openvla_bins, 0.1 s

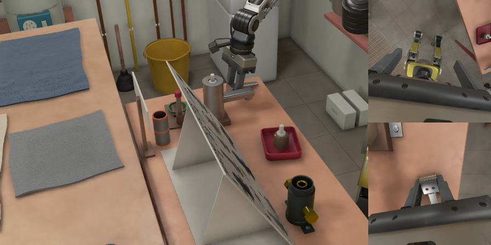R 148 -102 1540, -11 86 51, -46 -50 74, 32. L 535 -176 1004, 8 80 59, -86 -25 45, 110. Base. Camera 855, -8 -80 -59

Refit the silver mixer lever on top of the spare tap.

127 118 121 129 129 128 50 128 128 128 128 128 128 255 128 128 128
